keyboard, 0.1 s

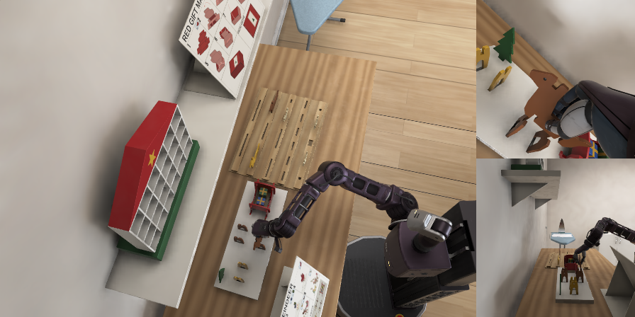R -41 1654 424, 1 100 0, -96 1 28, 1, tips 12 32 104, 17 46 106, 3 46 106, -10 58 103, -23 59 92. Base. Camera 1794, -7 90 42, 100 8 0

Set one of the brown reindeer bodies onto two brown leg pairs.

> x1
